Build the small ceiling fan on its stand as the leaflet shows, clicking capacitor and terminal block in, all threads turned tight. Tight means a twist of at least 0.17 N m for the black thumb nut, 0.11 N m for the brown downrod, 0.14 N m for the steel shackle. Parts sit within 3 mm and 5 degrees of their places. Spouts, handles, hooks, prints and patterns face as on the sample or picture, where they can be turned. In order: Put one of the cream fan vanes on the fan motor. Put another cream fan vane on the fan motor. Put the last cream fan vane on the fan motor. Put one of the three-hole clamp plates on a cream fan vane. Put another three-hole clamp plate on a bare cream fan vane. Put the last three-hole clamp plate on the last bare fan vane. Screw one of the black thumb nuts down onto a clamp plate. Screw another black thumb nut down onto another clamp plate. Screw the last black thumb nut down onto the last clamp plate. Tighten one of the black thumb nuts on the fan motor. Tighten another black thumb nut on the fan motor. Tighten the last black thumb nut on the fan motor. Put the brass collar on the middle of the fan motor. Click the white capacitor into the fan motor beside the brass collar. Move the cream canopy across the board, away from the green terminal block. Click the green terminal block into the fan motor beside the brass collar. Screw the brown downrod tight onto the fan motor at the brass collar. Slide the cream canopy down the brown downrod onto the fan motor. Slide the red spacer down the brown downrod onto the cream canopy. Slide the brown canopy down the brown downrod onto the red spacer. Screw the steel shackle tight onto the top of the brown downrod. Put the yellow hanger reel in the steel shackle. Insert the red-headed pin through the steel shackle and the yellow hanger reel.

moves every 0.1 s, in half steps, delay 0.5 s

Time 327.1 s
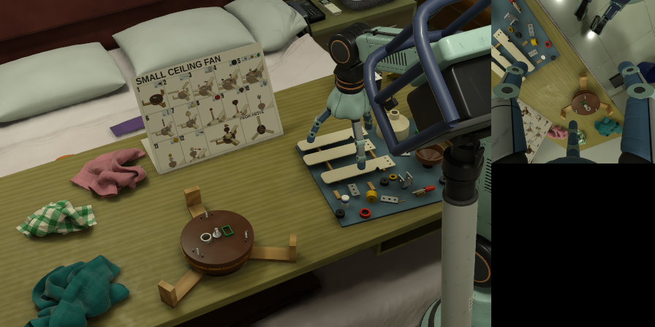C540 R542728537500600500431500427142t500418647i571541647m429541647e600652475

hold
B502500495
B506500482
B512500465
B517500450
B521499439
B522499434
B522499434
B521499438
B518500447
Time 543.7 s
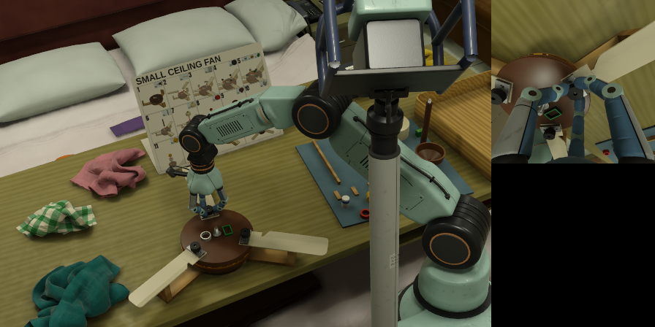C540 R456794554500600499572501570019t500485645i520499645m494517644e526693522

Rt503523486
Rt503523486i457507476
R500498500500530500500t503523486
R500498500500568500500t503523486
R500498500501564498500t503523486i457507476
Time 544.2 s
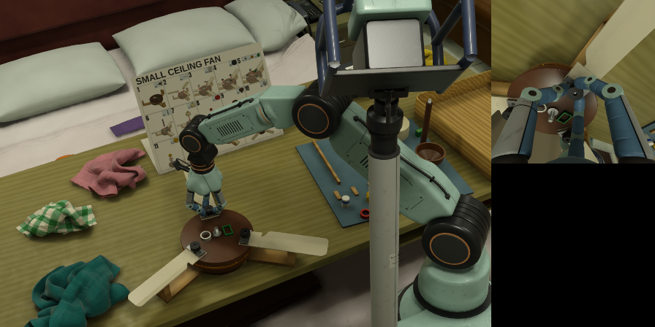C540 R456794554499600500591501542019t500485645i520499645m493517644e527693522

R501498498501532498500t503522486i461508478m514458476
Rt503522486i464507479
Rt503522486
R500498496t502520488i466504480m516460477
Rt501509495i483500492m509479491
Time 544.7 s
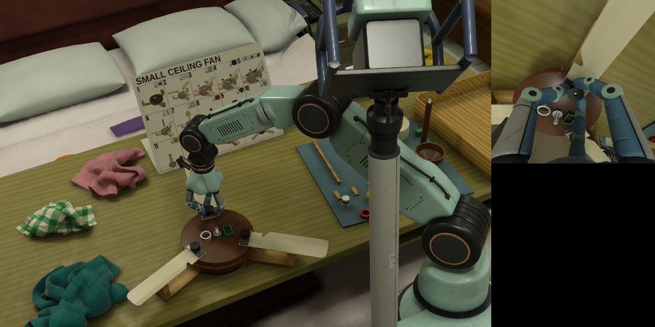C540 R456794555499600500599501515017t500486645i514499644m493519645e526693523

Rt500499500i501500500m499500500
Rt500498500i502502500m498501500
Rt500496500i503504500m496502500
Rt500491501i506508501m489499501
Ri507512501m488498501
Rt500494501i505512502m487494502
Ri502508502m492493502
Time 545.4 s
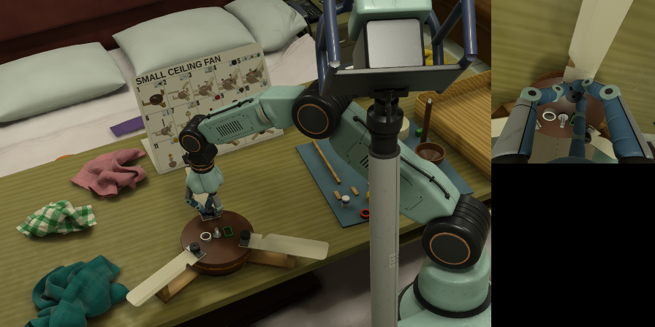C540 R456794554500600500600500507020t500484645i516498644m493521645e526693522

Ri500503501m496494501
hold
Ri499500500
hold
Rt500499500
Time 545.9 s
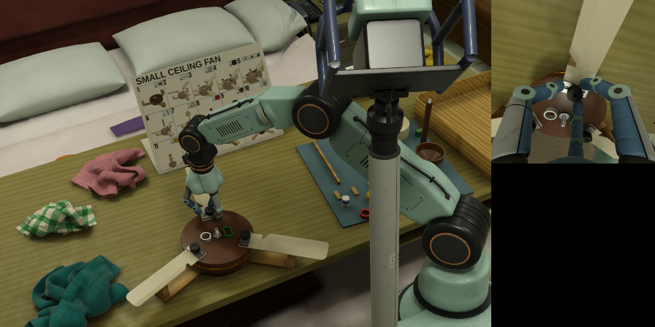C540 R456794554500600500600500507036t500475646i523511646m480518646e526693522

R500486500
R500466500
R507462494500480500500
R516470487500452500500
R523480479500434500500
R528492473500430500500
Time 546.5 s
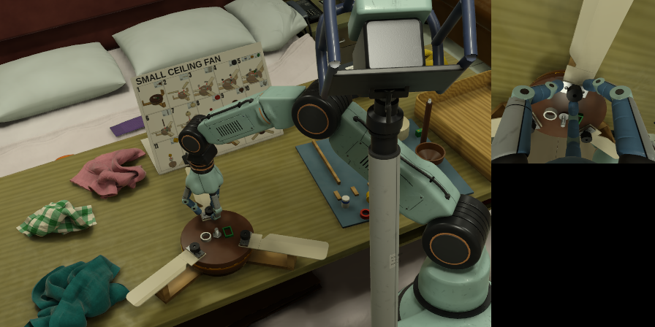C540 R456793554500600500600500507037t500474646i523513646m477514647e527693522

R535496467500426500500
R538498466498428499500
R538498466498426499500
R538498464500426500500
R536496465500426500500
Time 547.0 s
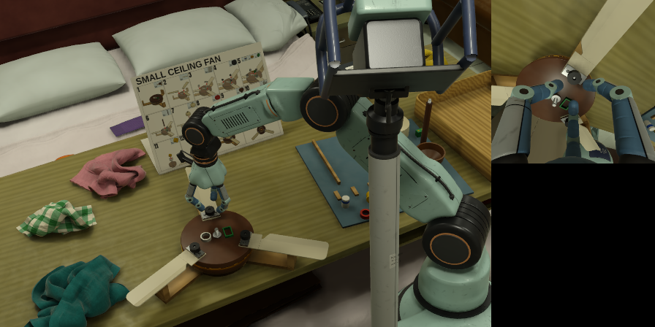C540 R461786550499600500587500549037t500474646i523513646m477514647e532685519

R534496469498428499500
R531498471499428497500
R528500473500428500500
R528506474500426500500
R524510477500426500500
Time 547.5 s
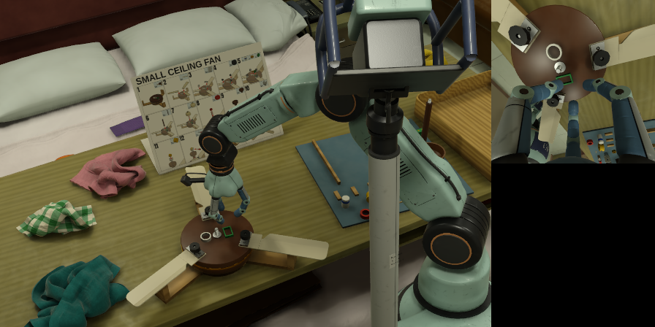C540 R471786540499600500536500593037t500474646i523513646m477514647e539676515

R518518481499434497500
R513526488498446499500
R507532494500466500500
R503530497500486500500
R501520498
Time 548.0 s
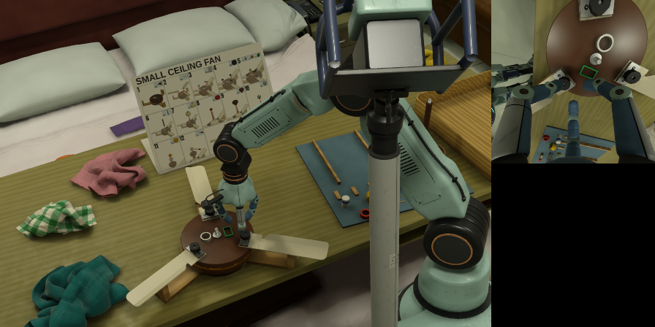C540 R479787533499600500468500595037t500474646i523513646m477514647e544671512

R500510500
hold
hold
R500498500500502500500t500501500i498499500m502498500
R500498500500504500500t500504500i496498500m504497500
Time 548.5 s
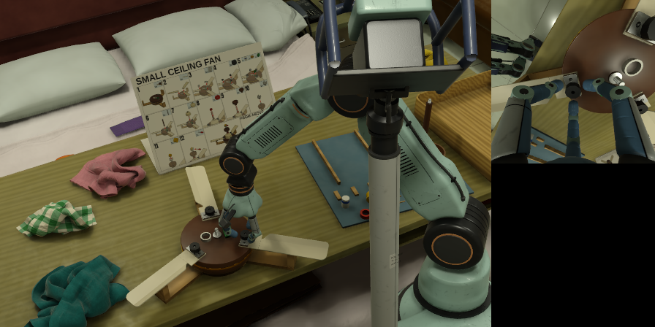C540 R481794531500600500443500582037t500474646i523513646m477514647e542673512

R500500500500506500500m504497500
R500500500500506500500t500504500i496498500m505497500
R500500500500504500500t500504500i496498500m505497500
R500500500500508500500t500504500i496498500m505497500
R500500500500534500500t500504500i496498500m500500499
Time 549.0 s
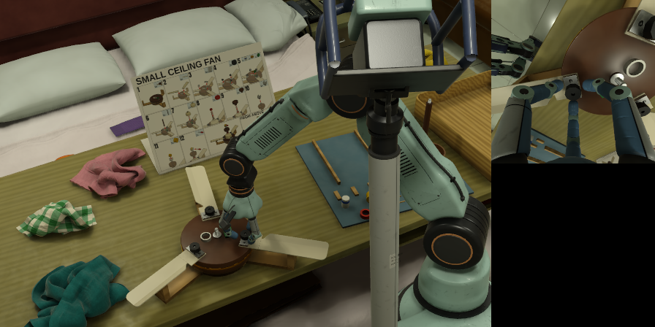C540 R481794531499600500445500583034t500475646i521512646m479512647e541673512

R500500500500562500500t500504500i499500500m500500499
R500502500500574500500t500508496i488494494m513491493
R500502500500576500500t500516492i478489487m523486487
R499502502500576500500t500520488i473486481m527484482
R499500502502576501500t500516491i475491485m522485486
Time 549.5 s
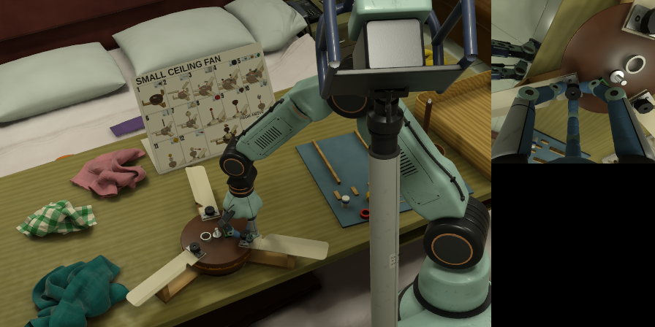C540 R481794531499600500457500590023t500481646i517509647m483511648e541673512

R498500499502574501500t500518490i471493483m522481484
R497500501500572500500t500520488i466495480m522477481
R497500503500544500500t500522487i463496477m522473479
R497498503500518500500i462499478m520471479
Rt501522487i462500478m520469478
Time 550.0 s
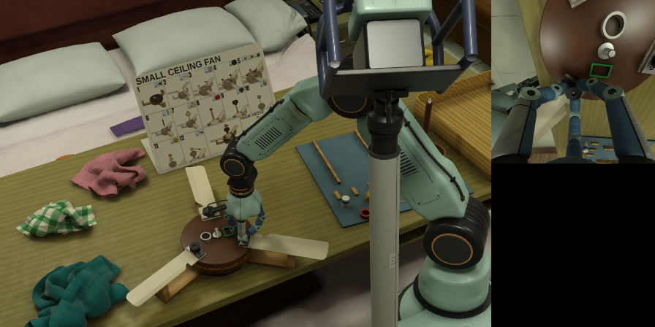C540 R481794531499600500525500597019t500483645i519502645m489513645e541673512

Rt501522487i462501478m519468478
R499498502502508501500
R499498502502540501500t501522487i461502478m519466477
R499498504500568500500t501522487i460503478m518466477
R499498502500552500500t501522487i460503477m519466476
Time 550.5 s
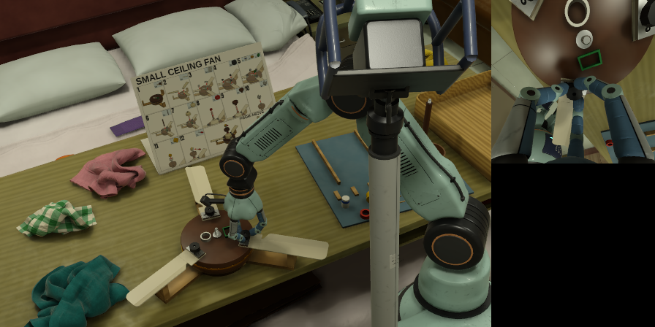C540 R481795531500600500555500583019t500484645i519499645m492515645e541673512

Rt502522487i460504477m519465476
Rt502522487i460505477m519464476
Rt502522487i460506477
R499498502500510500500t502522487m518463475
R499500502500542500500t502522487m518462475
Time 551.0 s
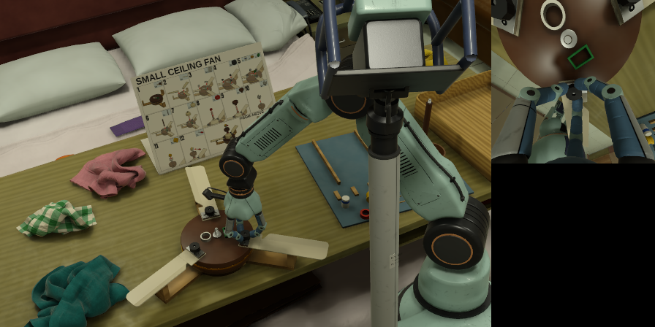C540 R481794531500600500579500561018t500484645i518500645m490514645e541673512

R501500503500570500500t502522487
R502498501500554500500t502522487
Rt502522487
Rt502522487
R502500501502504501500t502522487
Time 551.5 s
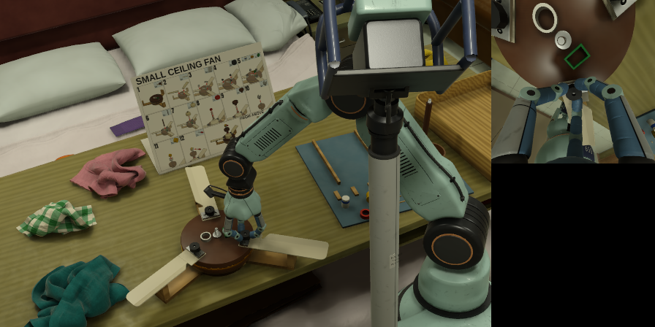C540 R481794531500600500587500550018t500484645i517501645m489513646e541674512

Rt502522487
Rt503522487i460506477
Rt502517491i466499481m517469481
Rt501506497i488501496m507490495
Rt500499500i501501500m499500500
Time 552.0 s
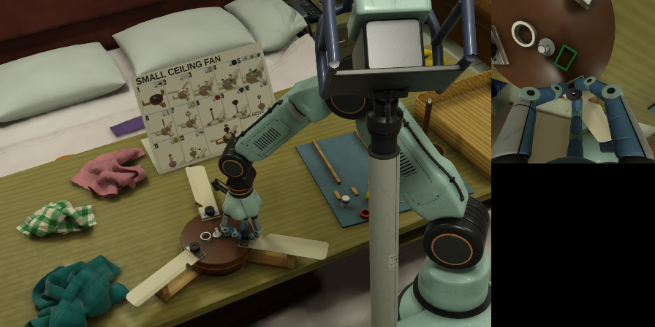C540 R481794531500600501596500530019t500484645i518500645m490514645e541673512

Rt500497500i502503500m497501500
Rt500496500i503504500m494502500
Rt500493501i504510501m490502501
Rt500492501i504511501m488499501
Rt500496501i501509501m492497501
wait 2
